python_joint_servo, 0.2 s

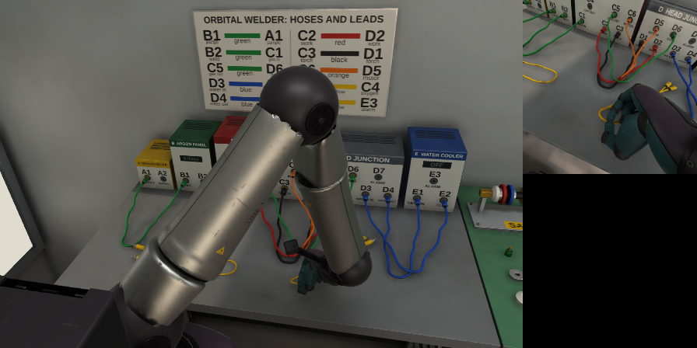R joints 50 45 2 116 80 42 -116, 411 -165 39, -2 41 -91, 100 5 0, 0, tips 18 38 106, 19 51 108, 7 44 65, -10 42 58, -22 41 53. Torso joints 691. Base. Camera -269 -260 761, 83 21 -53, 21 -98 -5
arm.servo_j([0.864, 0.790, 0.028, 2.024, 1.388, 0.739, -2.021])
arm.gripper.move(0.000)
arm.move_thumb(0.018, 0.038, 0.106)
arm.move_index(0.019, 0.051, 0.108)
arm.move_middle(0.007, 0.044, 0.065)
arm.move_ring(-0.010, 0.042, 0.058)
arm.move_little(-0.022, 0.041, 0.053)
torso.move(0.691)
base.move(0.000, 0.000, 0.000)

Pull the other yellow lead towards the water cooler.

arm.servo_j([0.841, 0.732, 0.010, 2.000, 1.320, 0.764, -1.908])
arm.move_thumb(0.018, 0.043, 0.103)
arm.move_index(0.020, 0.046, 0.105)
arm.move_middle(0.007, 0.045, 0.064)
arm.move_ring(-0.011, 0.042, 0.058)
arm.move_little(-0.022, 0.042, 0.052)
